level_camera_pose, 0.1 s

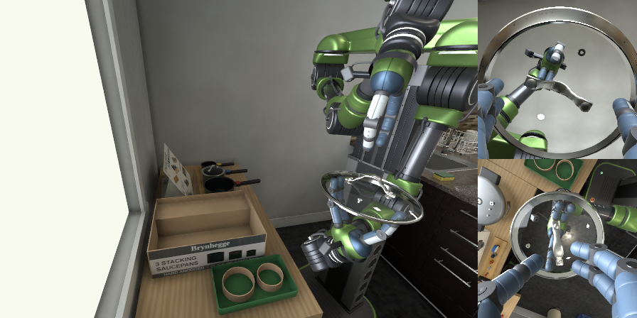R 260 126 398, 0 100 0, 67 0 74, 30, tips 0 -24 145, 12 23 147, -12 23 147. L 269 253 386, 0 -100 -1, 47 1 -88, 122, tips 0 72 147, 12 -67 149, -12 -68 149. Base. Camera 768, 1 40 92, 100 -3 0
R565531350500600500567500574030t500500500i500500500m500500500 L567563347500400499547501412122t500500500i500500500m500500500 B500500500

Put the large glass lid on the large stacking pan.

L567563347500400499547500412126t500527484i500477489m500477489
